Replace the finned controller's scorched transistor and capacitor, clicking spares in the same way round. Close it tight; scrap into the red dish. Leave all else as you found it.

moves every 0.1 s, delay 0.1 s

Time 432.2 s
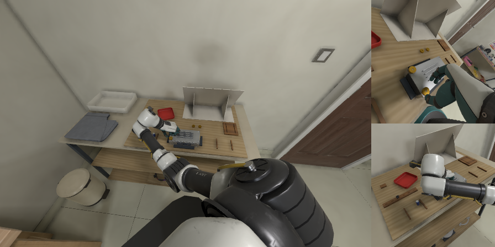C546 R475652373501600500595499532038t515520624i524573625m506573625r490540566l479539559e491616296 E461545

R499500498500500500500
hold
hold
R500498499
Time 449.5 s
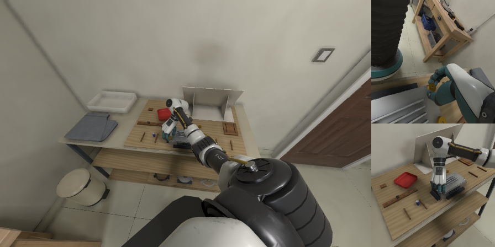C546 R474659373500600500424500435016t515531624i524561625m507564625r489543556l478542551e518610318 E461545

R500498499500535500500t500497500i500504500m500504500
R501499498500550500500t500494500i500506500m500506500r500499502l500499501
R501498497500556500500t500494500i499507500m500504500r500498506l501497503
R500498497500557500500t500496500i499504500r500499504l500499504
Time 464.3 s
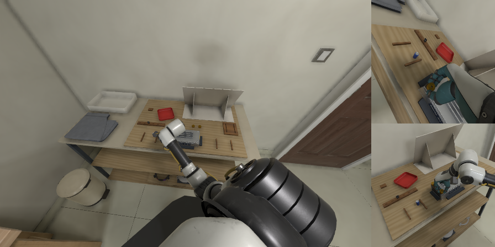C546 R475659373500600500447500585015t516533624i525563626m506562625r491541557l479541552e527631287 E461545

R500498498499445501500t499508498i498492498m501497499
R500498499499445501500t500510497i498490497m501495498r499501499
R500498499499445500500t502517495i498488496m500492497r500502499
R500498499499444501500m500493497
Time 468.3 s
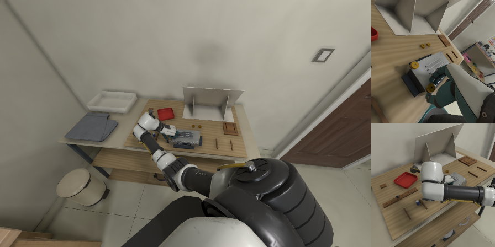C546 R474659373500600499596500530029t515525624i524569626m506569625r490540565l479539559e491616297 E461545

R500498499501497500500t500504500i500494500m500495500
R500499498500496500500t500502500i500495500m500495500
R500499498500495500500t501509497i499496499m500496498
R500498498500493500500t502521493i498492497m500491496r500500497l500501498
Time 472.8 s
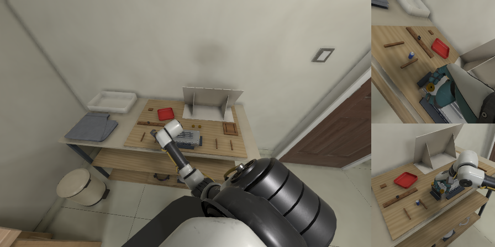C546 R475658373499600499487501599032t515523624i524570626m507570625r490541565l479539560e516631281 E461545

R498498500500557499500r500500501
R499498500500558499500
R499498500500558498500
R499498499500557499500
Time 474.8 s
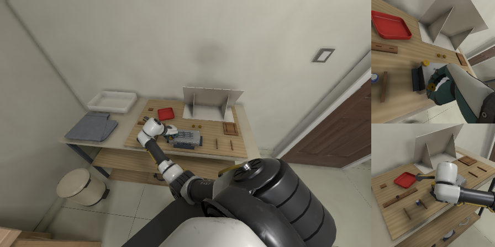C546 R474659372500600499563501578015t517533624i524562625m506563625r490540562l479539557e499625285 E461545

R501498499500444501500t501529488i497486495m500485494l500500498
R501498500500445501500t500526489i497488495m501487494r500500497l500500498
R501498500501445501500t499524491i497489496m501488495l500501498
R501498500501444501500t499521492i497490497m501489495r499501498l500501498
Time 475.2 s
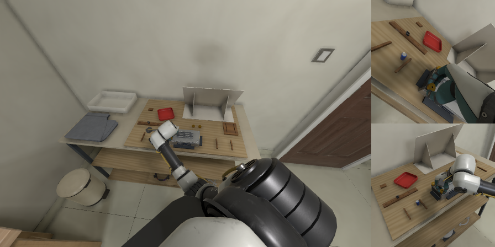C546 R474659372500600499492501600014t516533624i525561625m505563625r491540559l479540554e514631281 E461545

R501498500500444501500t499520492i498491497r499501498l500501498
R501498500500445501500t499520493i498492497m499490496
R500498500499445501500t499519493m499490496r500501499l500501499
R500498500499445501500t500522492i498490497m499489495r500502499
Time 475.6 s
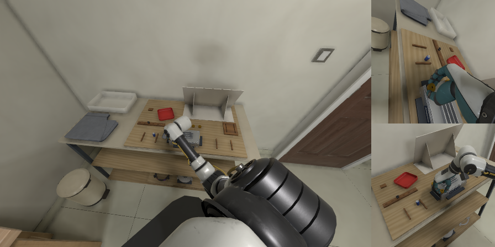C546 R474659373501600500425501567015t516532624i524562625m507563625r490541557l478541552e532629291 E461545

R500498501499445501500t501524491i498489497m500487495
R500498501500444501500t501526490i498488496m500486494
R500498501499444501500
R500498501499445500500t501525490m499487494
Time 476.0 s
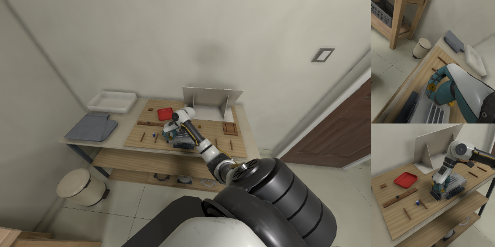C546 R474659373500600500401500487015t515532624i523562625m507563625r490543556l478542551e531619310 E461545

R499498500499449500500t500524491i498489496
R499497500499466500500
R499497499499485500500
hold
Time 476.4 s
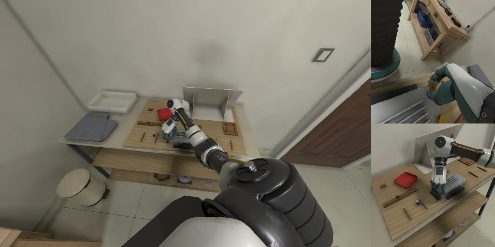C546 R475659373500600500423500437015t515532624i523561625m506563625r490543556l478542551e520611318 E461545

Rt500523491i499490496m500488495
hold
R499496499
R500492499
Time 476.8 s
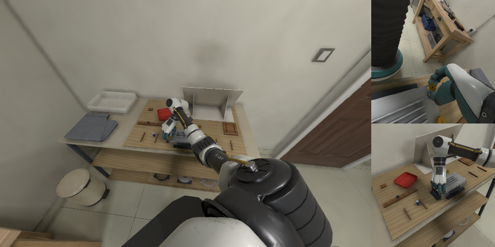C546 R474659373500600500425500434015t514532624i524561624m506564625r490543556l478542551e518610318 E461545

R500491499
hold
hold
Rt503523491i498491497m499486494
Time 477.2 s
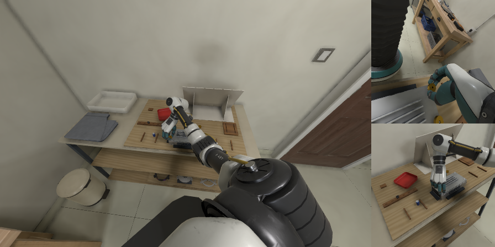C546 R474657373500600499425500434015t513532624i524561624m507564625r490543556l478542551e519610318 E461545

hold
hold
hold
hold
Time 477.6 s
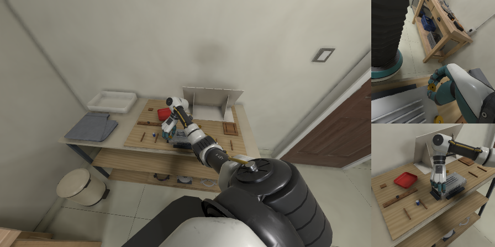C546 R475657373500600499425500434015t514532624i524561624m506564625r490543556l478542551e519610318 E461545

R500497498
hold
hold
hold
R501490499t504524491
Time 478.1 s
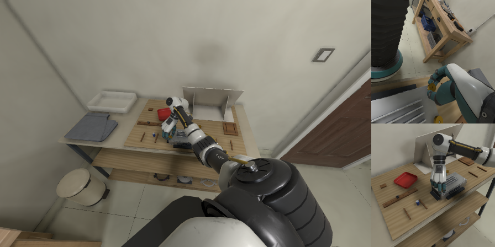C546 R475656372500600499424500434015t514532624i524561624m506564625r490543556l478542551e519610318 E461545

R502483502500503500500
R508484512500513500500
R516492522500524500500
R524497534500535500500
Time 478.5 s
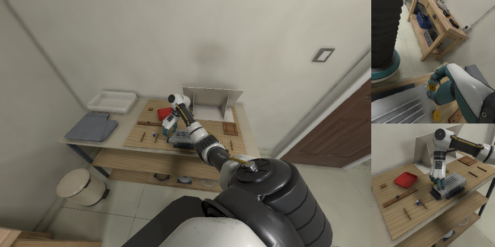C546 R477652376500600499418500443015t515532624i524561625m506564625r490543556l478542551e522610319 E461545

R529498542501544500500
R532498547501549500500t502523492
R533499548501550500500
R533499550501551500500
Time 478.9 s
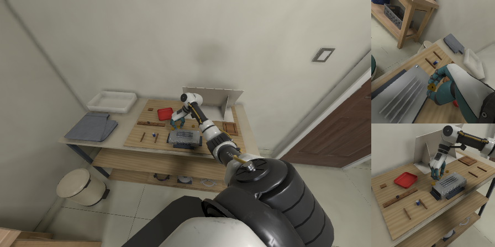C546 R488652393500600499400500500015t515532624i524561625m506564625r490543556l478542551e534608321 E461545

R531502548501549500500t502522492
R525515538501540500500i498491497m499487494
R518531525501528500500t502521492i498492497
R509540512501515499500
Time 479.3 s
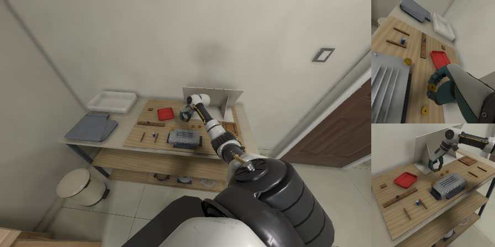C546 R499656410499600498417500556015t515532624i524561625m506564625r490543556l478542551e539607321 E461545

R503538504
R499528499t502522491i498490497
R500519497t502524491m500486494
R499508497501500500500
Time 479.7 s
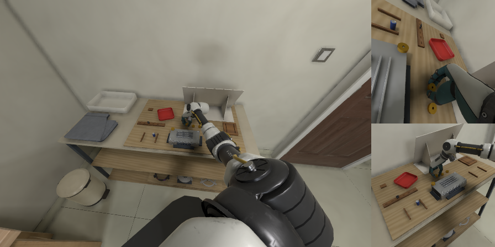C546 R501670412500600499423501563015t515532624i524562625m506564625r490543556l478542551e534607321 E461545

Rt502524490i498489496
Rt502524491
Rt502521492i498491497m499487494
Rt502522492i498490497
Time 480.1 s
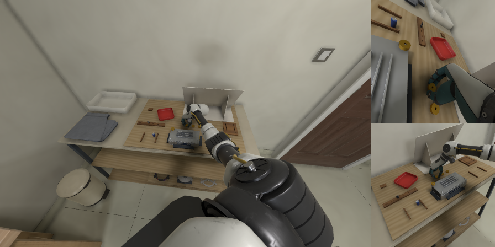C546 R501672412500600499423500563015t515532624i523561625m506563625r490543556l478542551e533608321 E461545

Rt501512496i499495498m500493497
Rt499500500i501500500m501500500
Rt500498500i500502500m501502500
Rt500496500i500504500m500504500
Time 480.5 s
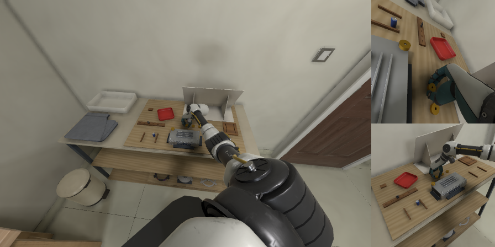C546 R501672412500600499423500563018t515531624i524563625m506564625r490543556l478542551e533608321 E461545

Rt500490500i500510500m500510500r500499502l500499501
Rt500489500i500510500r500497503l500500503
Ri500506500m500505500r500498506l500499503
Rr500499504l501498506
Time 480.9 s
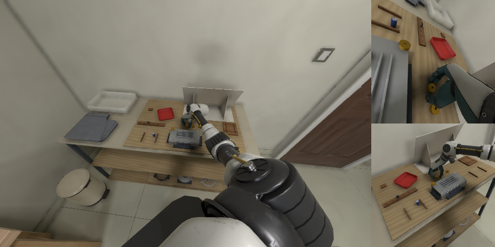C546 R501672412500600499423500563037t515521624i523573625m506574625r490541558l478541553e533608321 E461545

R500491499t500500501m500499500
R500478499t500501500r500500502l500500503
R500461499501502500500r500500502l500500502
R499448497500504500500r500500502
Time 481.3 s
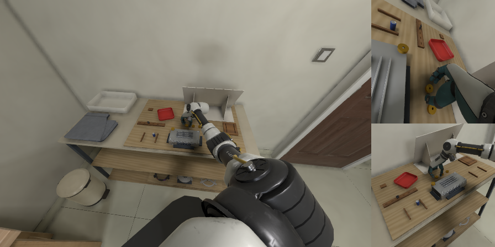C546 R501667412500600499423500563039t515520624i523573625m506573625r490540563l478540558e534608321 E461545

R495452494500513500500r500500502
R489468490500525500500r500500502
R485485487499535500500r500500502
R482493485499542500500
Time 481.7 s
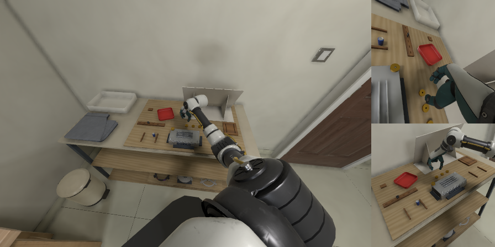C546 R498652410500600500440500580038t515520624i523573625m506573625r490540565l478539559e539611317 E461545

R480496484500547500500
R478499482500552499500
R477498481500556499500
R476498480500558499500
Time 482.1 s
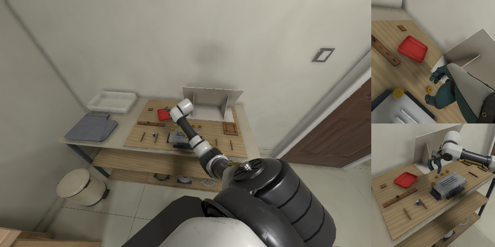C546 R490651403499600499512501599038t515520624i523573625m506573625r490540566l478539559e520619308 E461545

R475498480500559499500
R475499480500559499500
R476499481500556498500
R480500483499549498500
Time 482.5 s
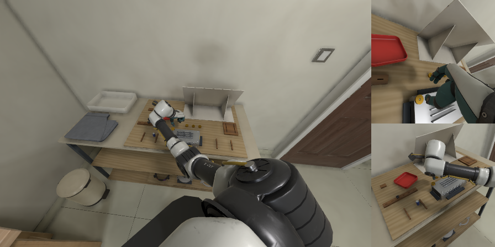C546 R482651397499600500573501568038t515520624i523573625m506573625r490540566l478539559e503615308 E461545

R486503487499535499500
R492506491500521499500
R496505495500509500500
hold
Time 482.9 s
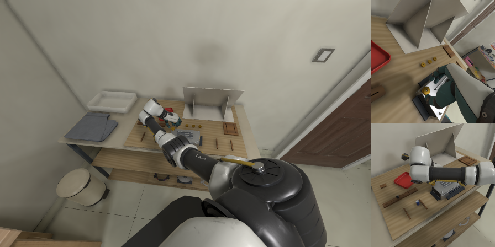C546 R478653393500600500595500530038t515520624i523573625m506573625r490540566l478539559e490602313 E461545

hold
R500498498
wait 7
R499505498t500501500
R498512498t500509499i500496500m500496499r500500499l501500499
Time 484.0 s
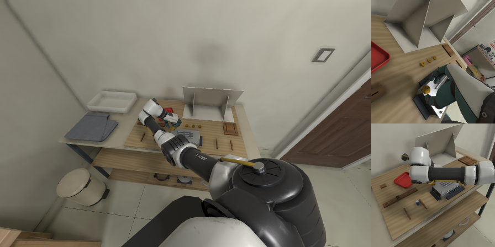C546 R477653393500600500595500530038t515520624i523573625m506573625r490540566l478539559e489601313 E461545

R498515498t500504500m500497500r499500500l501500500
R499512498t501510498i500495499m500494498r500500499l500500499
R500507498t500498500i500501500m500501500r500500501l500500501
Rt500510498i500496499m500496499r500500499l500500499
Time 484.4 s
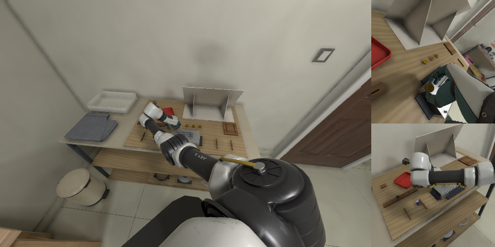C546 R477659393500600499595500530028t516526624i523569625m506569624r490540566l479539559e489601314 E461545

Rt499496501i500501501m500501501r500500501l500500501
Rm500501501
Rt500493502
Rt500502501i500496500m500497501
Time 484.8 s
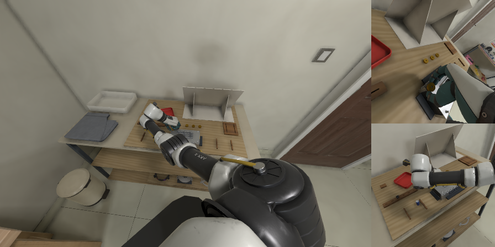C546 R477660393500600500595500530027t515527624i523569625m506568625r490540566l478539559e489601314 E461545

R500498499501501500500t500505500i500495500
R500498499t500506500i500495500m500496500
R500498499500499500500t500505500i500495500m500495500
R500498499500497500500t500505499i500497499m500498499r500500499
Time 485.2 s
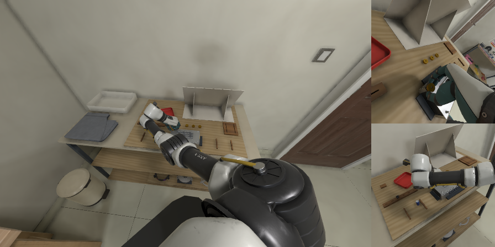C546 R477659393500600500596500529021t515529624i524565625m506566625r490540566l478539560e489600314 E461545

R500498499500496500500t501515495i499493497m500494497r500500497l501500498
R500498498500494500500t503523491i498489496m499490495
R500498498500491500500t503523491r500500497l501500497
R500498498500488500500i498489496m500490496r500500497
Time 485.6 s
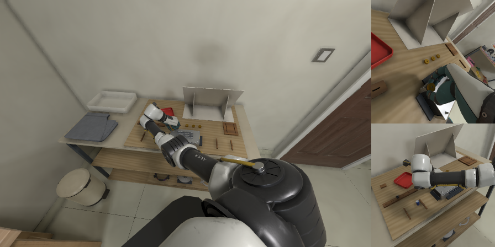C546 R477660393500600500594500534016t515532624i524563625m506563624r490540564l479539558e490602312 E461545

R501497499501484500500t501523491i498487496m500489496r500500497l501500498
R501497499501480500500t501524491i498486496r500500497l500500498
R501497499500478500500t501525490m500488495r500500497l500500498
R500498499500476499500t501527489i498486495l500500498
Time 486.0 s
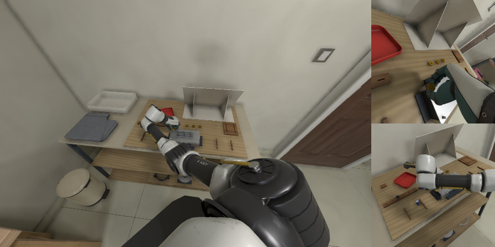C546 R477659393500600500584500554015t516533624i524563625m506562624r490540561l479540555e494610307 E461545

R500498499500474500500r500501497l500501498
R500498498501469500500t502527488l500501498
R500498498500464500500t502526489l500501498
R500498499500458500500t501525490i498488496m499489496r500501499
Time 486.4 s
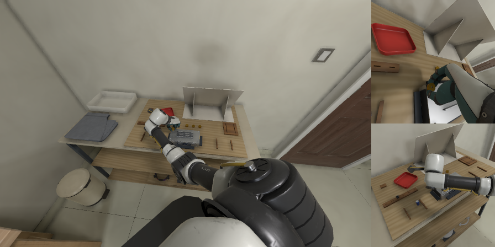C546 R477659393500600500560500580015t515532624i524562625m506562624r490541558l478540553e500618302 E461545

R501498499500452500500
R501498499500448500500t501523491r499501499l500501499
R501498499500445500500t501522491m500490495r499501499
R500498499500445500500t501521492i497489496m501491496r500502499
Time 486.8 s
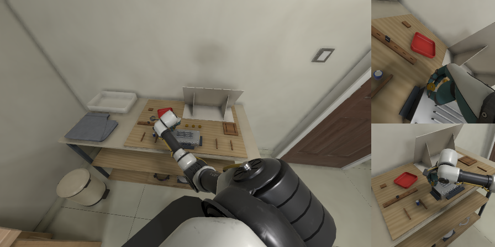C546 R477660393501600500501500600015t515533624i524563625m505562625r490541556l478541551e513624298 E461545

R500498499500445501500t501520492m501492496
R500498499500446501500r500501500
R500498499499446501500t501521492m500491496
R500497499499447500500t502525490i498486495m500489495
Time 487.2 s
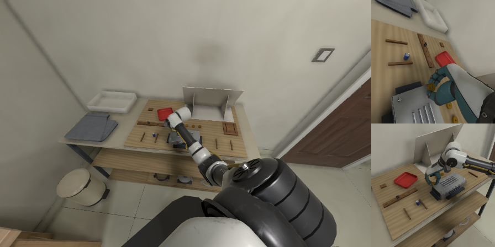C546 R477660393501600501432500573015t515532624i523563625m506563624r490543556l478542551e527622304 E461545

R500497499499448500500t502527489m500488495
R500497499499451501500i498485495
R500497499499459501500
R500497499499467500500i497486495
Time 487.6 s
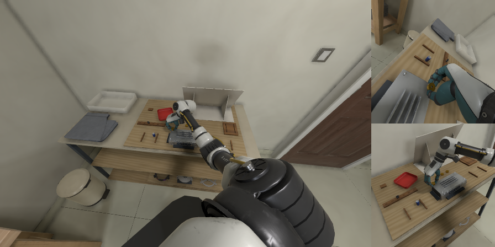C546 R477660393501600500401501511015t515533624i524562625m506562624r490543556l478542551e526612318 E461545

R500497499500471500500
R500497498500477500500t502525490i497487495m499489495
R500497498500487500500
hold
